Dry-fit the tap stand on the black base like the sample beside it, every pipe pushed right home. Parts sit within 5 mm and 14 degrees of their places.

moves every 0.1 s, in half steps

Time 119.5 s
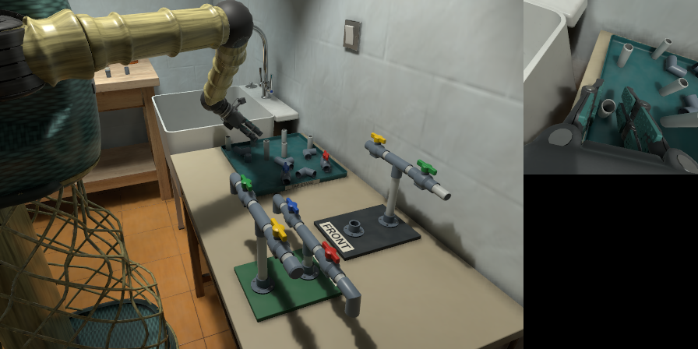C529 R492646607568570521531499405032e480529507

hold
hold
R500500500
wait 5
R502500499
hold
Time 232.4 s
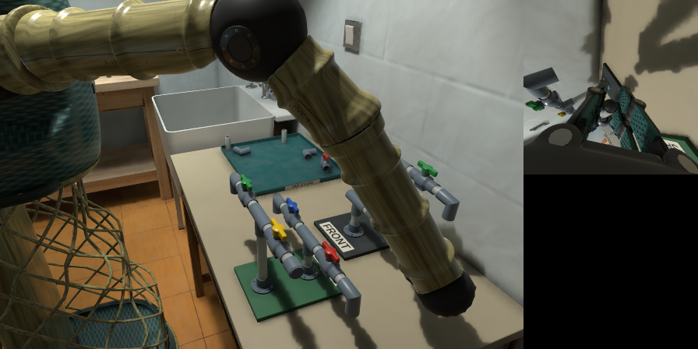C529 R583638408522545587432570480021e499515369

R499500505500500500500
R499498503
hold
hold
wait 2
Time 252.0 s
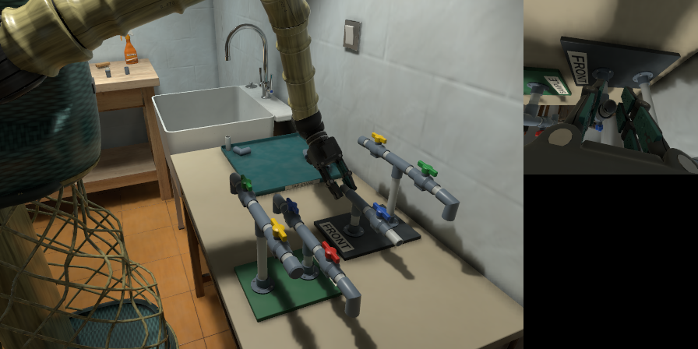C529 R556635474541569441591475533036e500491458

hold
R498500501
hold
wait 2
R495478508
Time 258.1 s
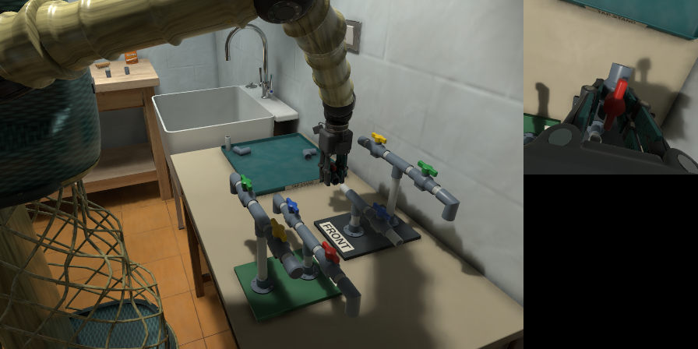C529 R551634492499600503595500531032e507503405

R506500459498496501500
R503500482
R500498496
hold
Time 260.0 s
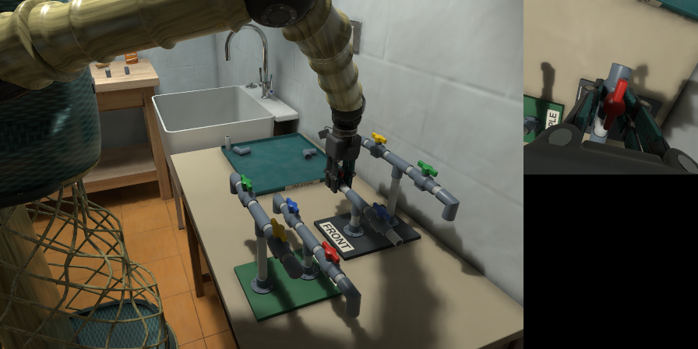C529 R553632480498600503593500536032e506503396

R501498495498502501500
R504498491
R505498485
R506500483
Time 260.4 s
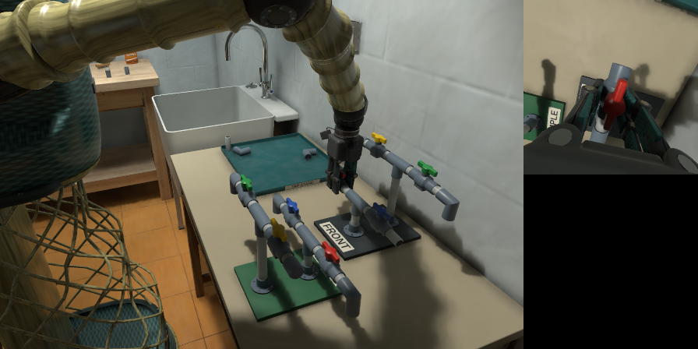C529 R554632477498600502594501535032e505503395

R504500484
R504500488
R503498493
R501498495503500501500
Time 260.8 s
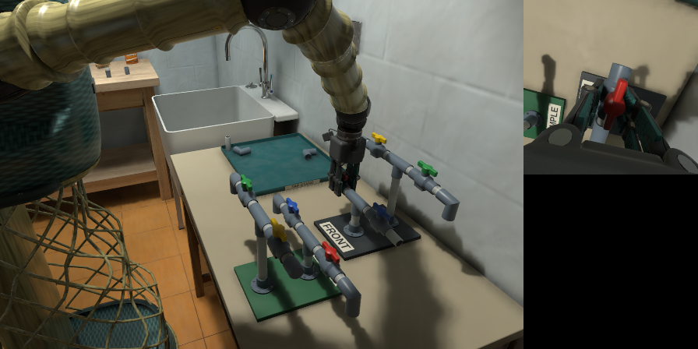C529 R555632475498600503594501535032e505503393

hold
hold
hold
R501500497
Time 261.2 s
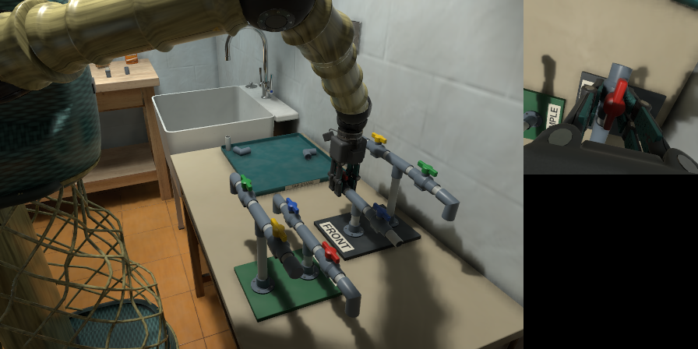C529 R555632475498600504594501535032e505504391

hold
hold
R501500497497500499500
R499502498495500499500
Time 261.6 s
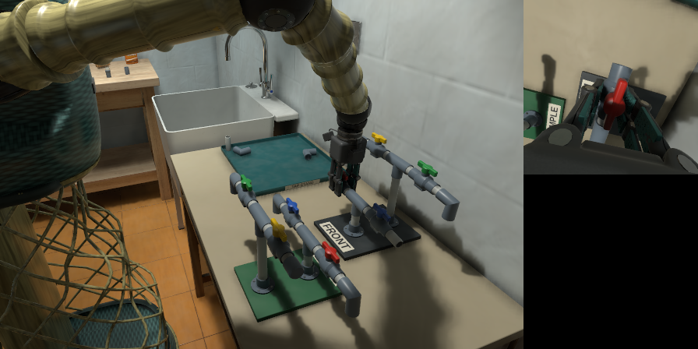C529 R555632475498600503594501535032e505504391

R500504500492502498500
R500504500492500498515
R499504498495500499500
R500502500496500498500
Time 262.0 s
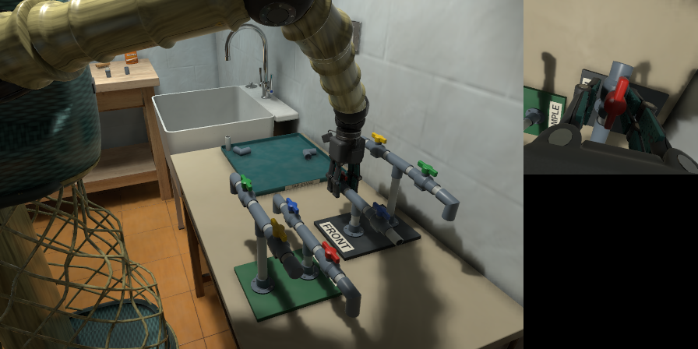C529 R555633474499600498594502534048e505502395

hold
hold
hold
hold
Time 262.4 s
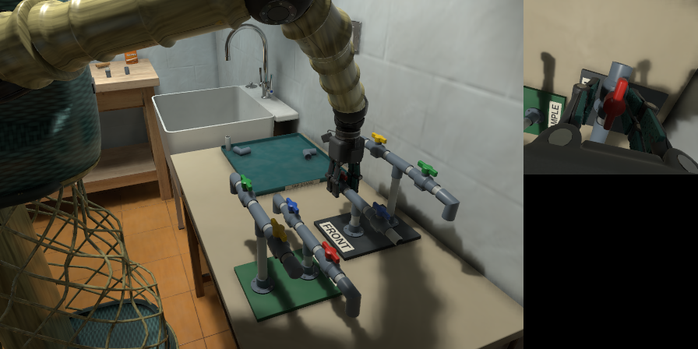C529 R555633475500600498594501535048e505502396

R498476501
R497450502
R493426509503500501500
R486418520504500502500
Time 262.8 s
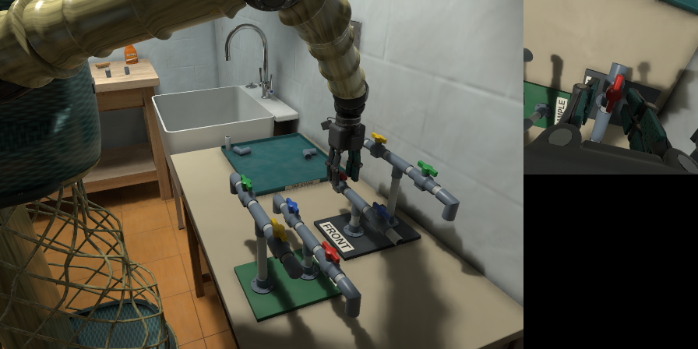C529 R554622476499600499594501535048e504497393

R472420540509502504500e485458490
R457430561513502506488
R444444578515500505500
R437462586515500505500
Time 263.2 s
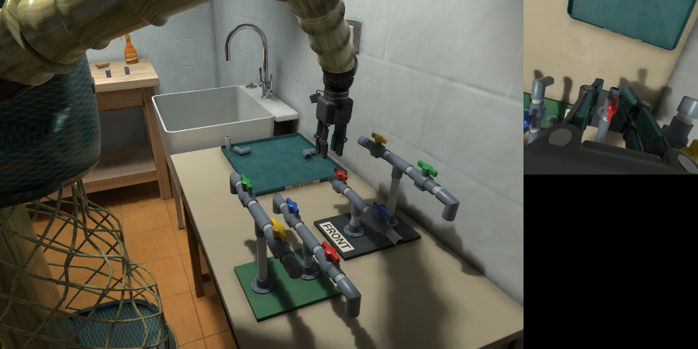C529 R544608490496600509594500534036e501490392

R435474590516500507500
R435486590516502507500
R431494592516502507500
R431500595517500506500
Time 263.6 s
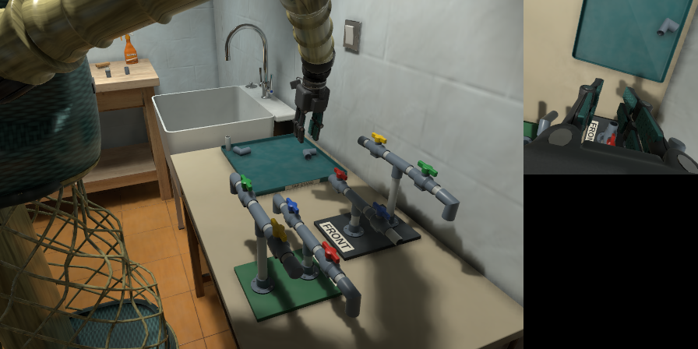C529 R530605509492598520594501534036e502489398

R431504595517500506500e510508545
R432508594517502506500
R432510594516502504500
R431514592516500504500
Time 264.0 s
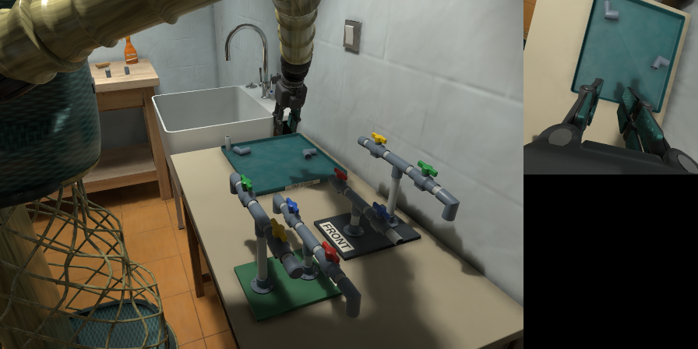C529 R516606529489595531594500533036e504491409

R431516592516500507500
R431520592516502507500
R434520593517502506500e507516563
R433522591517500506500
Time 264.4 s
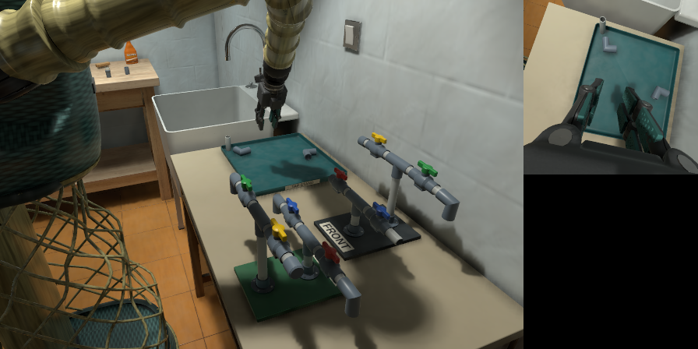C529 R502610549485590541595501533036e506495422

R433524591516500504500
R433528591516502504500
R433526591517502506500
R433528591517500506500e495524582
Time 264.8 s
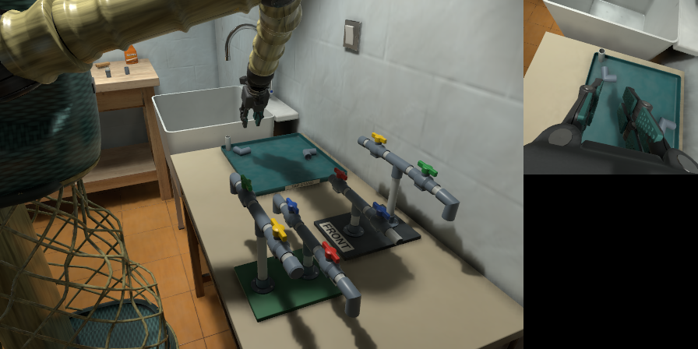C529 R489615566483585550595500532036e507500438

R435532590517500506500
R437534589516502504500
R436538587516502504500
R437538586516502504500
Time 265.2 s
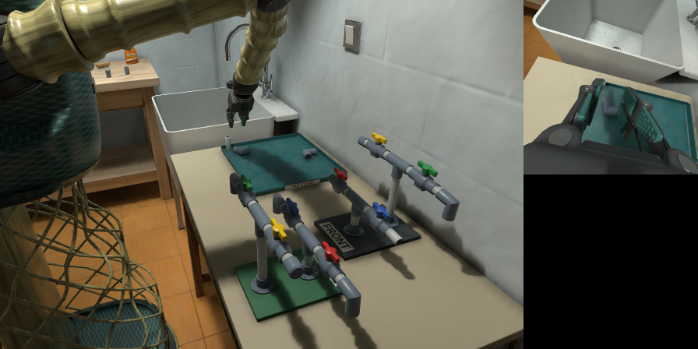C529 R475622585480578560595500532036e504504458

R444540578515502505500
R454540563512500504500
R468534544508500502500
R481526527
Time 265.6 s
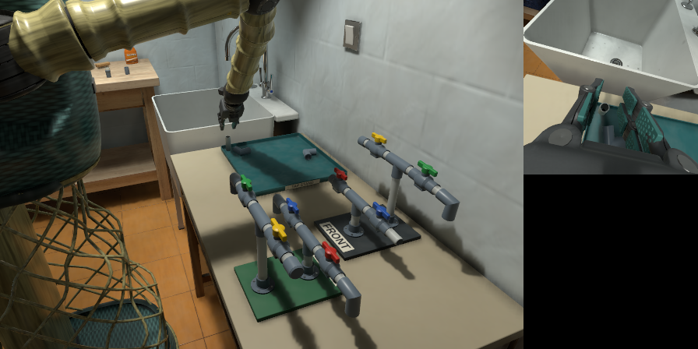C529 R465630599478572566595501531036e497506475

R492512514
R497506502503500501500
R502500499
hold
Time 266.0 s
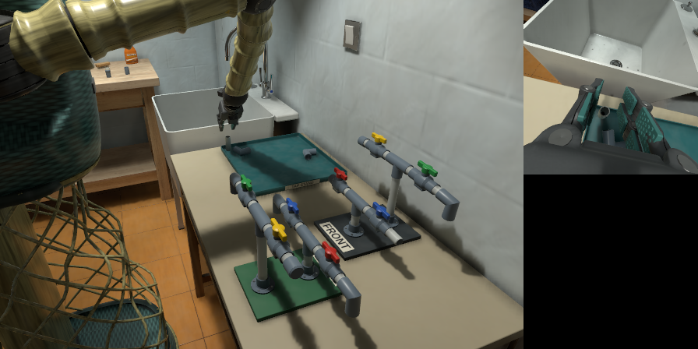C529 R464631600477571567595501531036e496506479

hold
hold
hold
hold
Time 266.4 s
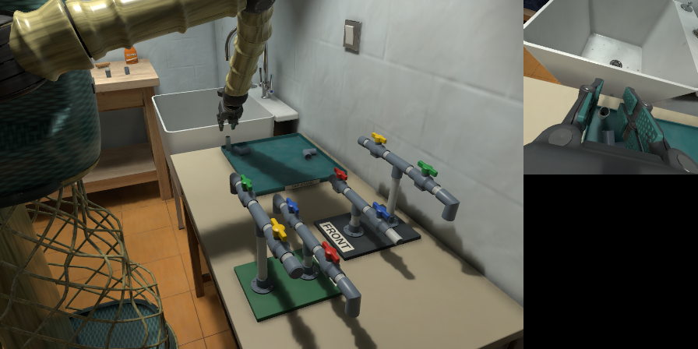C529 R464632600477571567595501531036e496506479

hold
hold
R500522500499500498500
R501544502501500497500e480502540
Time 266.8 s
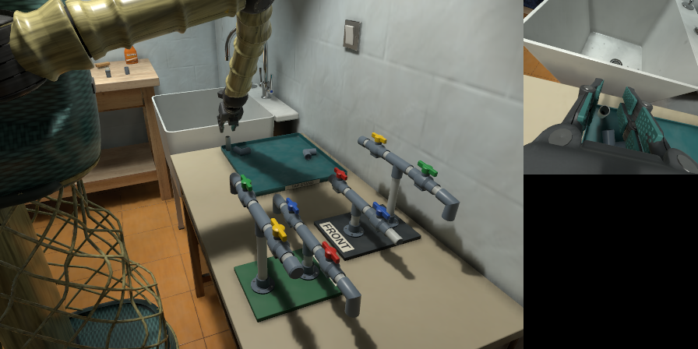C529 R464635600478571567595500532036e495506480

R499554503e481514542
R501550502e488522530
R499542498e493524520
R502532499e495518515
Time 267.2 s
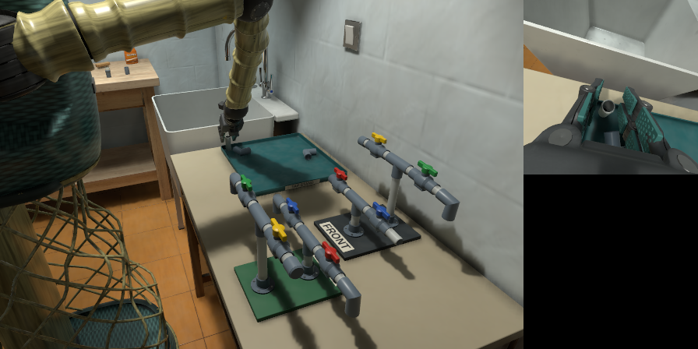C529 R464645600478571567595499532036e493511486

R500518500e496512512
R498506501e495498508
Re498498504
hold
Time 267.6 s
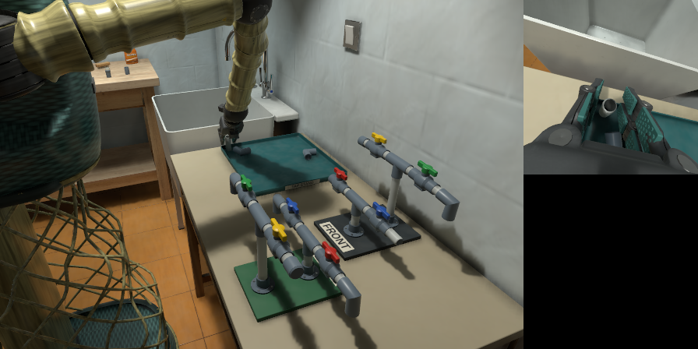C529 R464646600478571567595499531036e492513488

hold
R500500500500500500464
hold
hold
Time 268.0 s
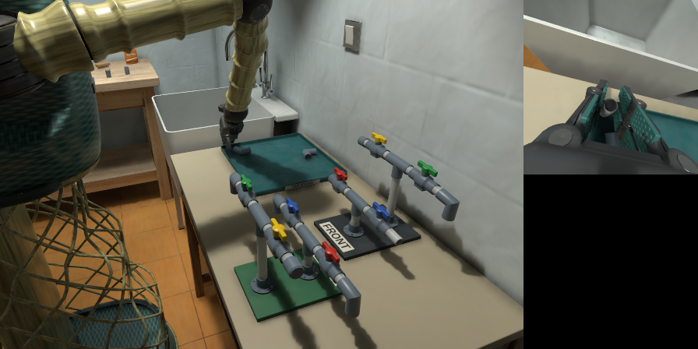C529 R464646600478571567595499531021e492513488

hold
hold
hold
R500476500
R503452498
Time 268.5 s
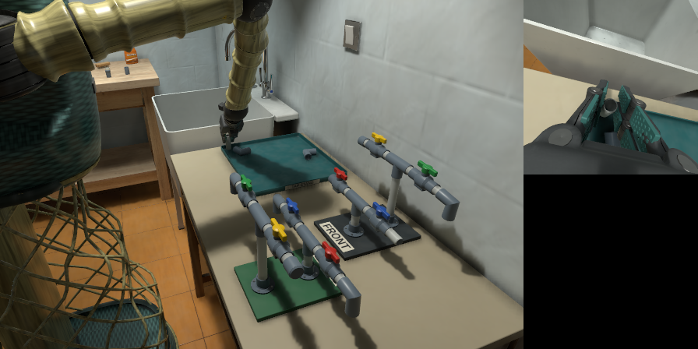C529 R465643600478571567595499531021e492511487

R516438484491500496500
R528440465483500494500
R545450447474500492500e535480421
R558468433469500491500
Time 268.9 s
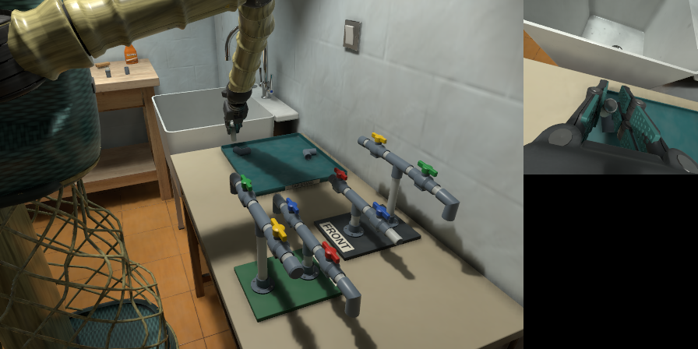C529 R472632592483581557595499531021e496503476

R561482426465498488500
R561492426462498488500
R563498425462500488500
R563500425462500488500e493468492
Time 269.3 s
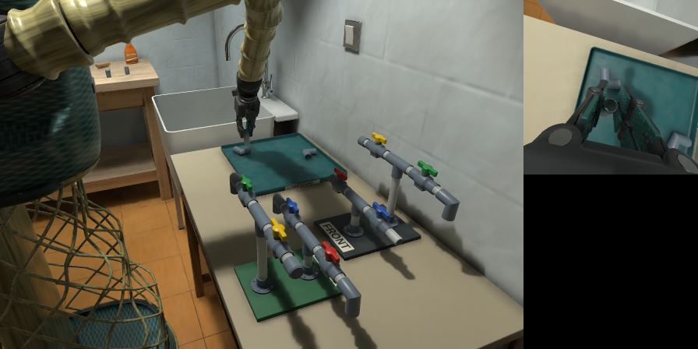C529 R485630576490594534595499532021e499498467

R566502423462498488500e489468502
R564504424462498488500
R564506424462500488500
R563508423462500488500
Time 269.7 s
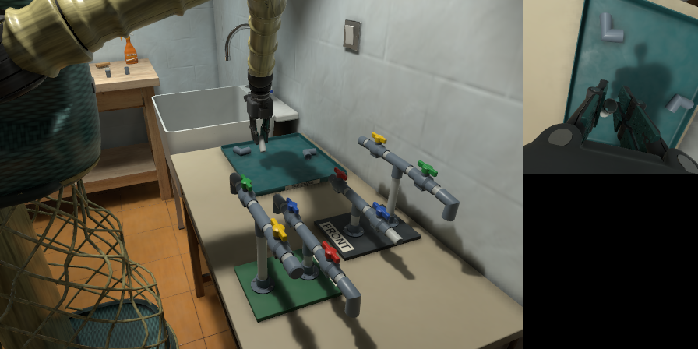C529 R499631560498600508594499533021e497493467

R564508424462500488500
R564508424461500486500e482486529
R562510424461498486500e483490534
R562510424464498487500e484496533
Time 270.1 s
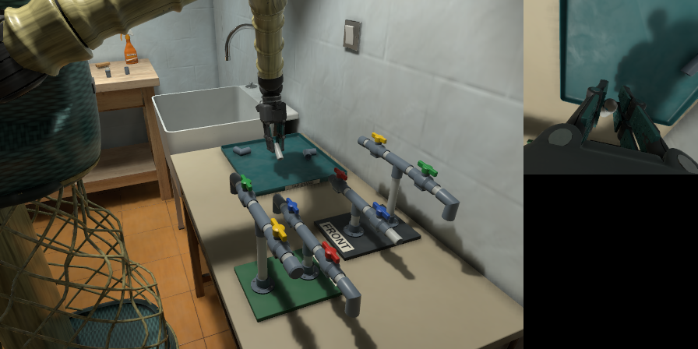C529 R512633543507598481594499534021e495490471

R562512424464500487500
R563512423462500488500
R563512423462498488500
R562512424461498486500
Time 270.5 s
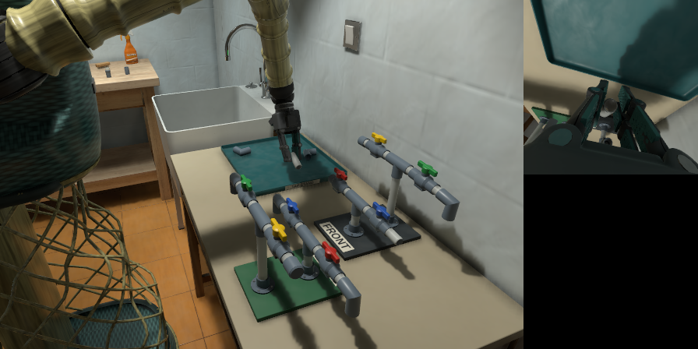C529 R526635527515589457594500534021e493492476

R560512425461500486500e486524543
R558512426464500487500
R554510431467498487500
R545510438472498489500
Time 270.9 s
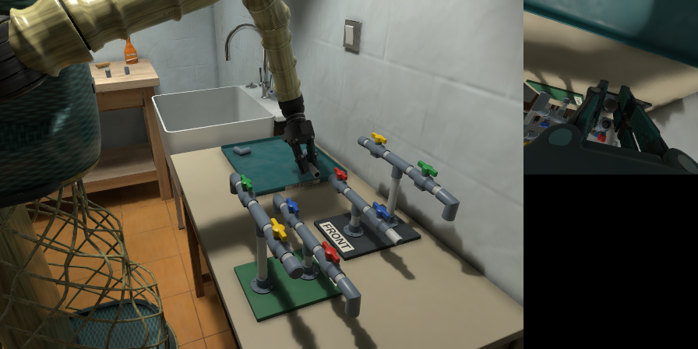C529 R537637512523574437594500534021e491498483

R531506451482498492500
R520504467491500496500
R510502482
R503500493
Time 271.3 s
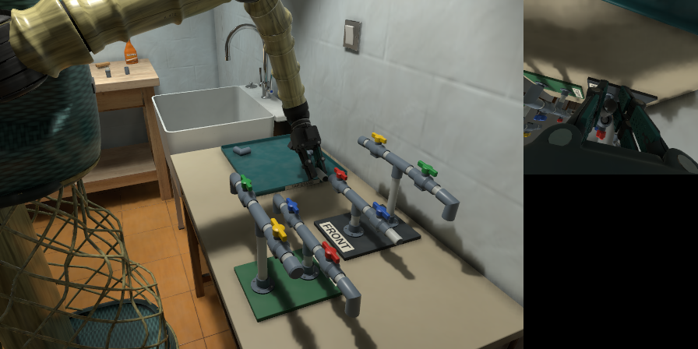C529 R541638505525569432594500534021e492501484

hold
hold
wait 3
R508492498500498500500
R515486494501498502500
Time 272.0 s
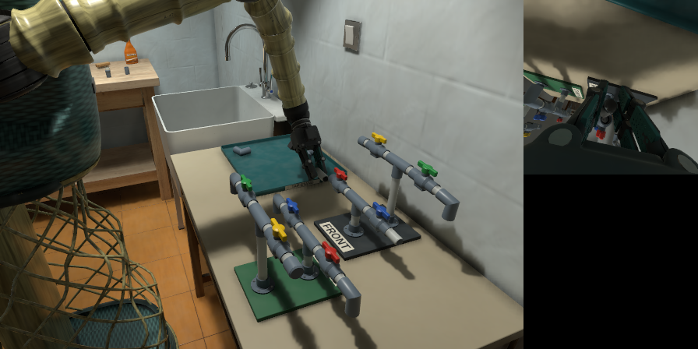C529 R542637505525569432594500535021e492500484

R515484491
R513488487503500501500
R511494487
R507496489
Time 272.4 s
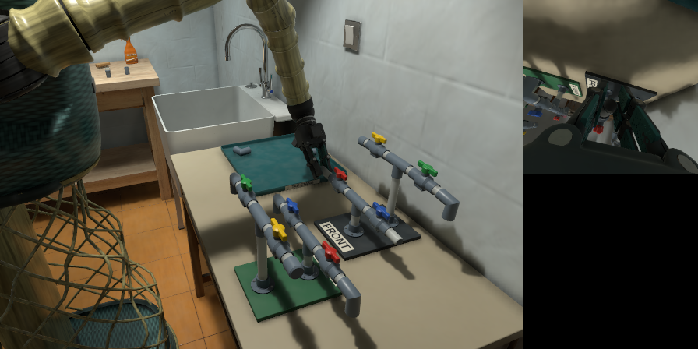C529 R545635503525570433594500535021e493498480

R506498490
R504498491e498496501
R502500492
hold
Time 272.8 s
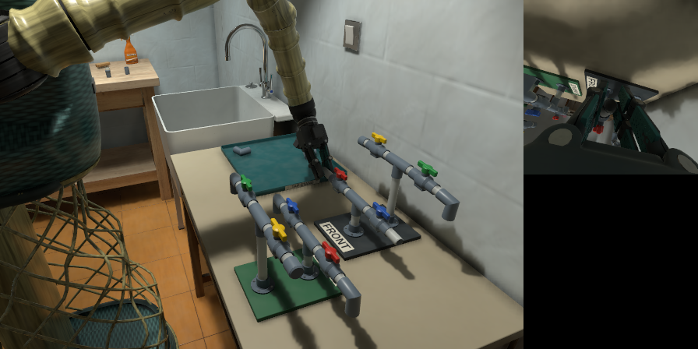C529 R546635501525570433594500535021e493497480

hold
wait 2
R501498495500498500500
R503498486
R507498480501498502500
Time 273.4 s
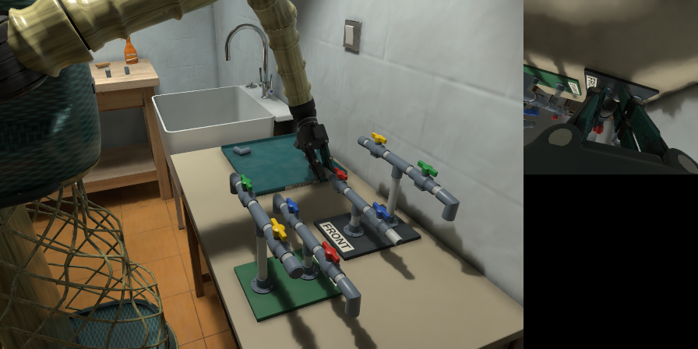C529 R546635499525570434593500536021e493497479

R506500478
R504498484503500501500
R502498492
R502498496503500501500
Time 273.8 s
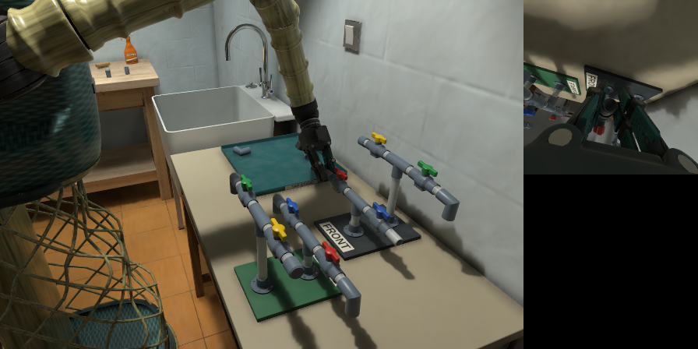C529 R547635496525572435593500537021e494495476

R501498497
hold
R501500497
R500500496
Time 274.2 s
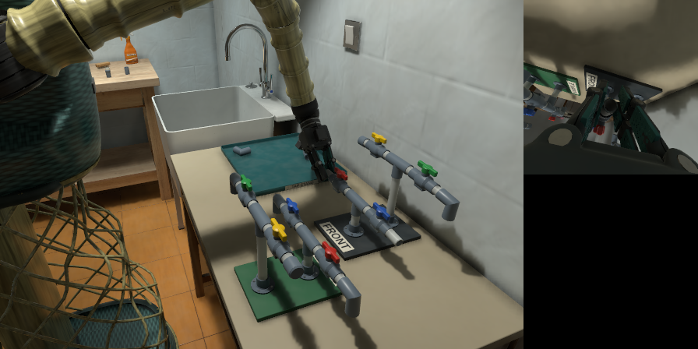C529 R547634496525572435593501537021e494495475

hold
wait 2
R501502497
R501504497496500498500
R500506500493500497500
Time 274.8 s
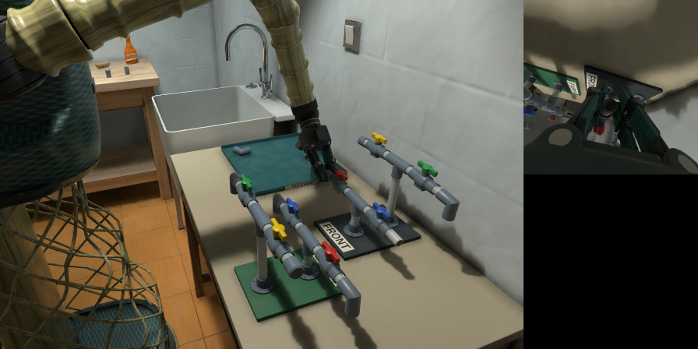C529 R547635496526571435593500537021e494495476

R500506500492500498515
R500506500495500499500
R500504500496500498500
hold
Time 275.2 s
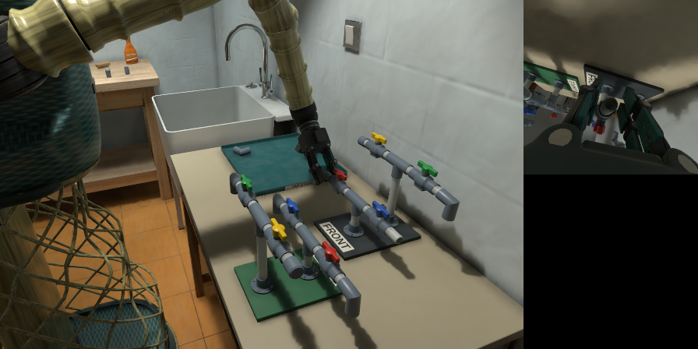C529 R547636496526568432593500537036e494498478

hold
hold
hold
R498474501
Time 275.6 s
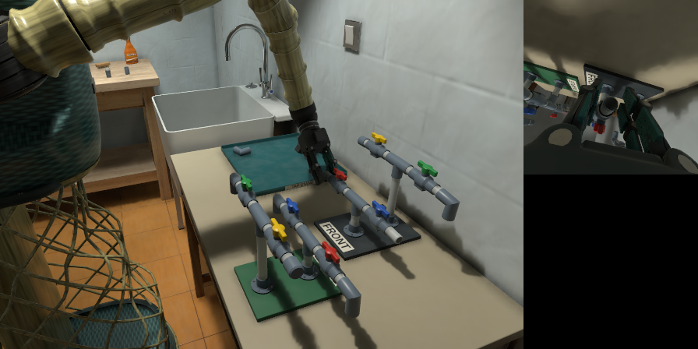C529 R547636496527568432593500537036e494498479

R500450504
R500442519506504494500
R497454534510510489500e484464505
R496472549517514485500e484474512
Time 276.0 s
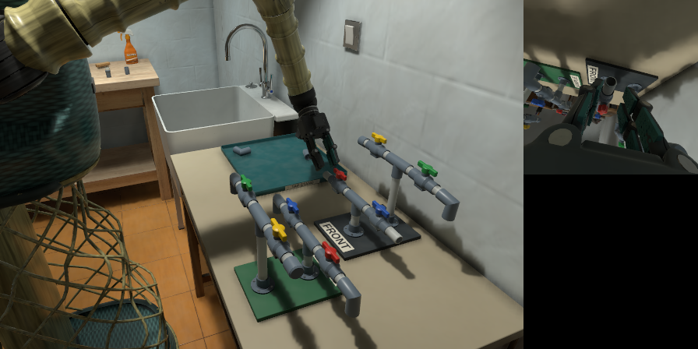C529 R547625501527570434594493532036e491490478

R498486555521518481531
R497494553524522478500
R498498552524522478500
R498500552525522480500
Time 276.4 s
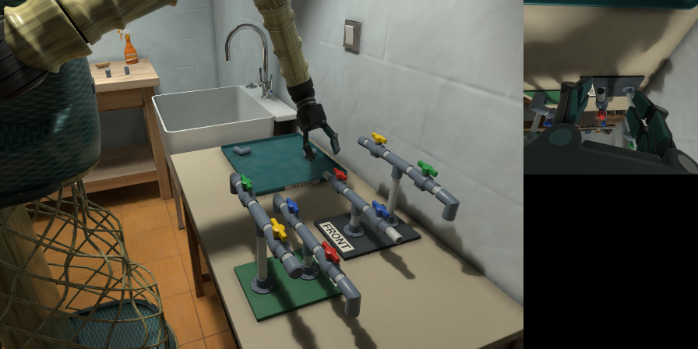C529 R547624512529577443596474514067e489487481

R497502553525522480500
R498502552525524480500
R498504552525524483500
R498504552526524485500e491500517
